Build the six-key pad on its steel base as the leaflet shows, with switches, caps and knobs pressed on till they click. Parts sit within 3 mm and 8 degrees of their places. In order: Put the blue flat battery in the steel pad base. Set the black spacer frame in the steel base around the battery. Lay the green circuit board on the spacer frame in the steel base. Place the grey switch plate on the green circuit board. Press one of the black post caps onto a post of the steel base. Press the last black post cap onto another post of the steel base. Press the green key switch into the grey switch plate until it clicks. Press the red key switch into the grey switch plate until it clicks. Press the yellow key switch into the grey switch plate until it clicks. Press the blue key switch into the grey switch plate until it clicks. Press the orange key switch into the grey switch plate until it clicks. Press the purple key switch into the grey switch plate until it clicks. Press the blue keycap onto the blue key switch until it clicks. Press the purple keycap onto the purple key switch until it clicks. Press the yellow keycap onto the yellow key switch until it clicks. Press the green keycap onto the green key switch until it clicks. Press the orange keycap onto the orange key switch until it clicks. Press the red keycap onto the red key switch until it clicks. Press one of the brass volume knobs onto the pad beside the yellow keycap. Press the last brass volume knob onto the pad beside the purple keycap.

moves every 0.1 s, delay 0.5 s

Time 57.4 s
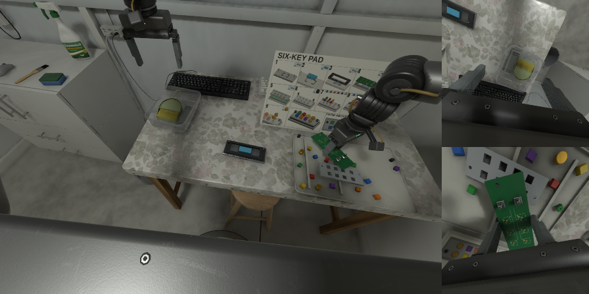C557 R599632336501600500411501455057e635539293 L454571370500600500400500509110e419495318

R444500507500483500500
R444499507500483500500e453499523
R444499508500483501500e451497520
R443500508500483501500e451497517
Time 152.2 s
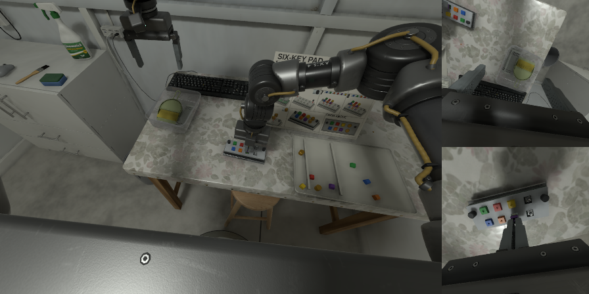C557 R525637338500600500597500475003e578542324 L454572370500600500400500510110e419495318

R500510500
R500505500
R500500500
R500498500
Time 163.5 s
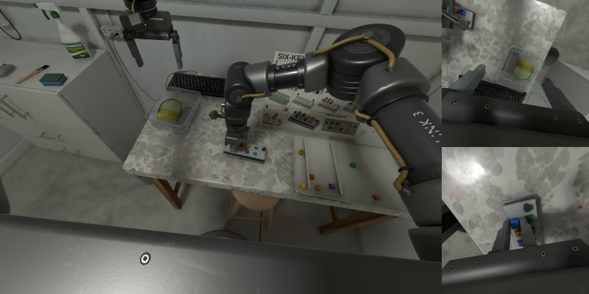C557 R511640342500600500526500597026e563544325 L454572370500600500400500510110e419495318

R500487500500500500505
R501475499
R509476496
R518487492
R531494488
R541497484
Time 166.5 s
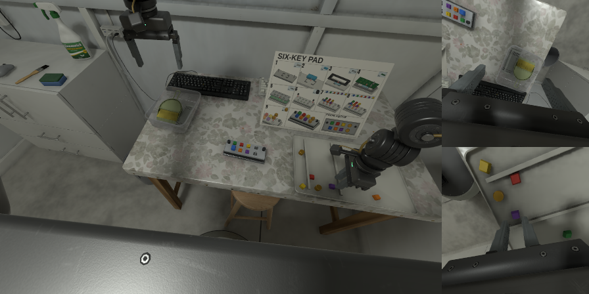C557 R600639306500600500530500595025e646542278 L454572370500600500400500510110e419495318

R500519500
R500515500
R500510500
hold
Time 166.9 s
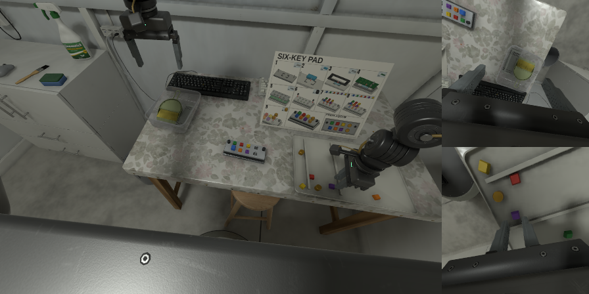C556 R600640306500600500531500595025e646543278 L454572370500600500400500510110e419495318

hold
hold
R499500499500500500475
hold
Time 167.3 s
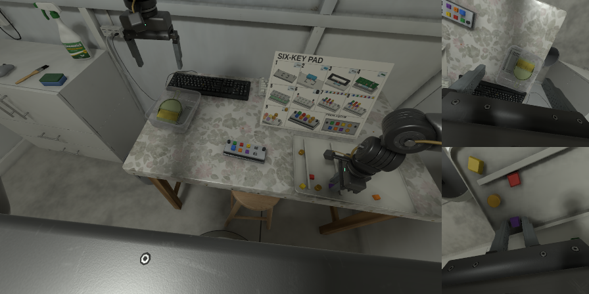C557 R600647306501600500532500595025e645547280 L454572370500600500400500510110e419495318

R500500500
hold
hold
hold
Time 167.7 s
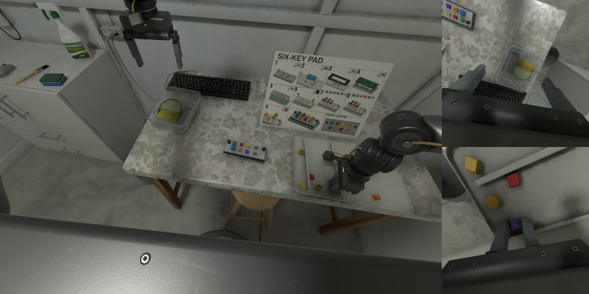C557 R600648306501600500532500595025e645548280 L454572370500600500400500510110e419495318

R500491500
R499481500
R493470502500499501500e500480499
R486466505e492477508
R472470513500499500500e483478523
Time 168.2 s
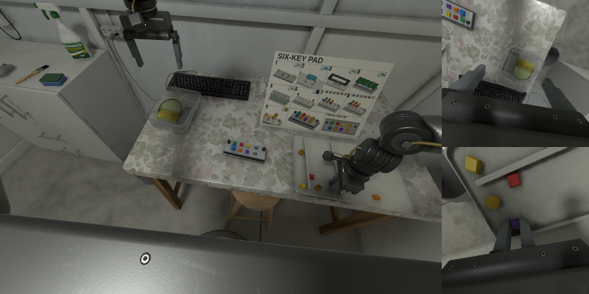C557 R600648306501600500532500595017e645548280 L454572370500600500400500510110e419495318

R460478518e471483537
R452488522500499500500e463488544
R451496522500499500500
R450500521500498500500
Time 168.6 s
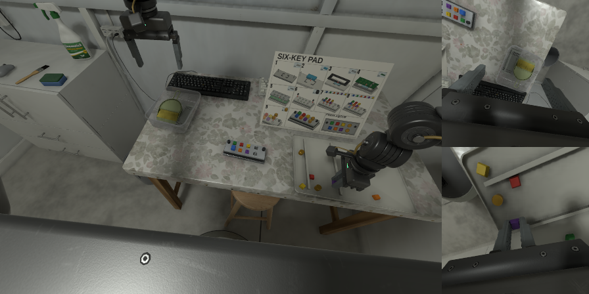C556 R598640307500600500531500595017e645544280 L454572370500600500400500510110e418495318

R450500521
R450500521
R450499522500499501500
R450500522e453499526
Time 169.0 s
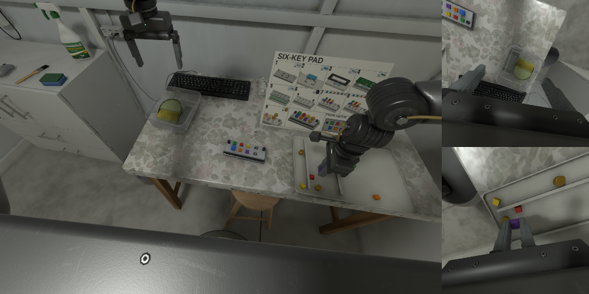C557 R582632314500600500530500595017e635536292 L454572370500600500400500510110e419495318

R450500522501499500500
R450500522501499500500
R451501521
R455503519500499500500
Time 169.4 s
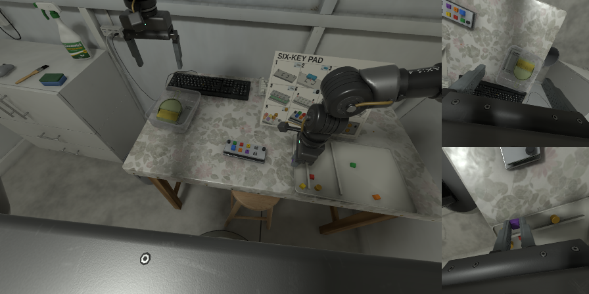C557 R561632323500600500528500596017e616536309 L454571370500600500400500510110e419495318

R460506517
R472509512
R484511507501499501500
R495508503
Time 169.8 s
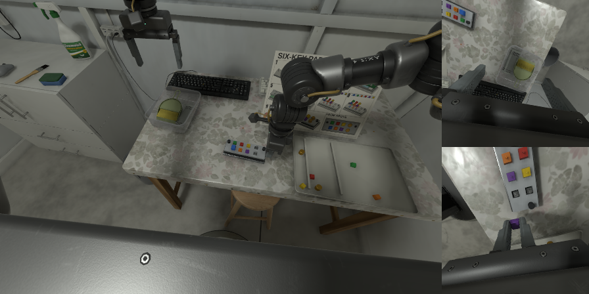C557 R540632332500600500527500596017e596536319 L454571370500600500400500510110e419495318

R499503501
hold
hold
R500502500
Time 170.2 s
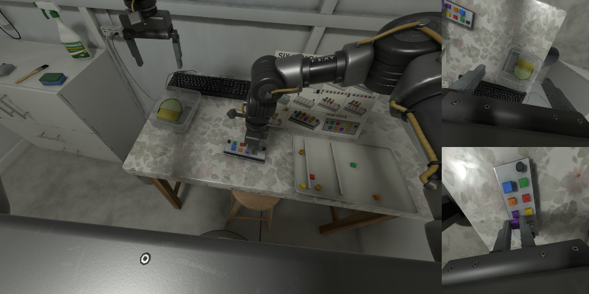C557 R526634338501600500526500597017e579539323 L454571370500600500400500510110e419495318

R500505500499501499500
R500507500
R499507500500500500500
R500511500
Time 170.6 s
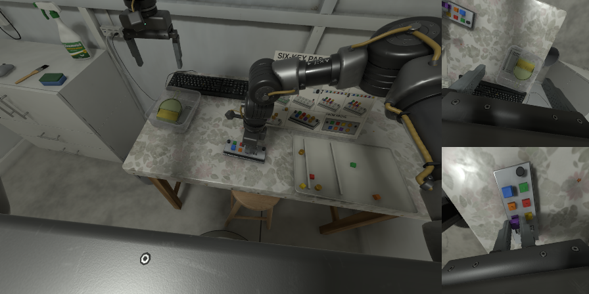C557 R525636339500600500525500597017e578540324 L454571370500600500400500510110e419495318

R500515500
R500515500
R500513500
R500506500
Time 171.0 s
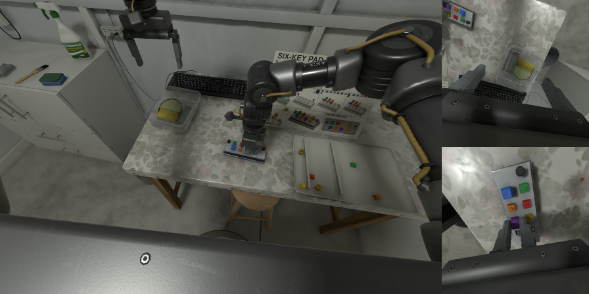C557 R525638339501600499526501597017e577542324 L454571370500600500400500510110e419495318

R500500500
R500499500
hold
R500499499
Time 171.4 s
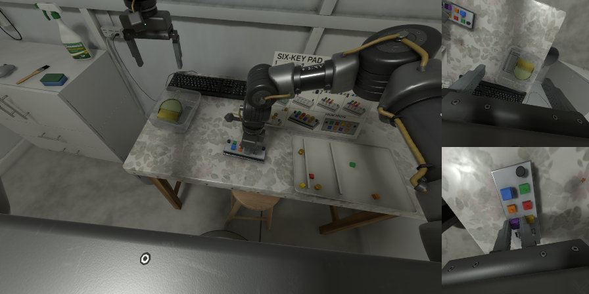C556 R525640340500600501526499597017e577543325 L454571371500600501400500510110e419495320

hold
hold
R500499500500500500510
R500499500500500500503
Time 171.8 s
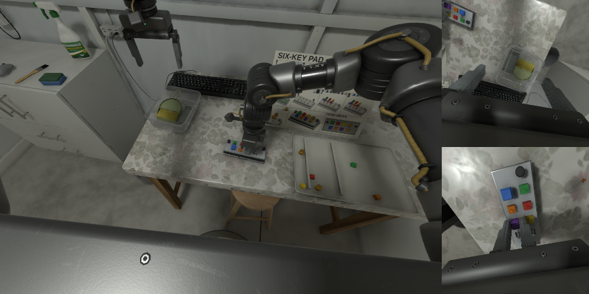C557 R525639339500600500526500597017e577543324 L454571370500600500400500510110e419495318

hold
hold
hold
hold
